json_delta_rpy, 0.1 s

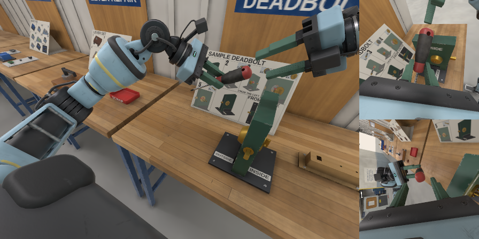R 574 48 360, 7 83 -55, 46 -52 -72, 58. L 581 154 293, 41 -73 -54, -89 -21 -40, 26. Base. Camera 172 44 491, 65 39 -65, 52 -86 0

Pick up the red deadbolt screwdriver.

{"right": {"position": {"x": 0.1, "y": 1.6, "z": -0.2}, "rotation": {"roll": -0.3, "pitch": 0.0, "yaw": 0.0}}, "left": {"position": {"x": 0.4, "y": -1.0, "z": 1.4}, "grip": 0.00}}
